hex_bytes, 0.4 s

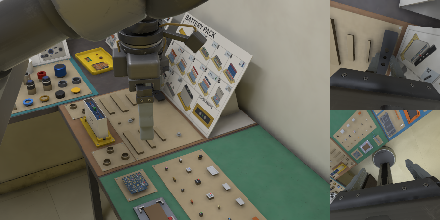R -40 411 616, 0 100 0, 10 0 -99, 110. L -53 844 1419, 0 100 0, 89 0 45, 30. Base. Camera 868, -1 55 83, 100 1 0

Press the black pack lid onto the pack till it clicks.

8008008008008008000006D66046F9800800800CD48007FF803
